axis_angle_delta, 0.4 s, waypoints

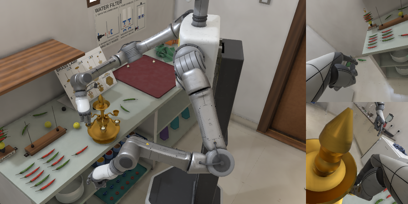R 582 144 156, -2 -2 -100, -45 90 -1, 0, tips 16 37 135, 18 54 135, 7 47 73, -11 44 65. L 344 563 204, 0 0 -100, -99 -17 0, 0, tips 27 -85 102, 31 -119 131, 6 -43 70, -11 -41 64. Base. Camera 26 1246 1189, 14 -79 -60, -98 -20 2

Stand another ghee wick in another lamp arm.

right gripper: 0.8; thumb: -0.1 -0.6 -0.1; index: -0.2 1.2 0.1; middle: 0.0 0.0 0.3; ring: 0.0 -0.1 0.3
left position: 0.0 0.0 0.0; thumb: 0.0 0.1 0.1; index: 0.0 0.1 0.0; middle: 0.1 0.0 -0.1; ring: 0.0 0.0 0.1
base: 0.0 0.0 0.0
